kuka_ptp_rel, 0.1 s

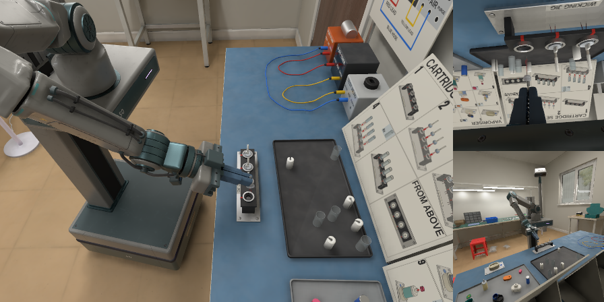R joints 77 60 43 125 -46 -31 -25, 558 -211 118, 88 17 -45, -19 98 0, 1. Torso joints 534. Base. Camera 617 -579 652, -18 63 -76, 97 22 -4

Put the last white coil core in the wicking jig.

PTP_REL {A1 -0.06, A2 0.01, A3 -0.02, A4 -0.04, A5 0.04, A6 0.01, A7 -0.01}
GRIP(0.0)
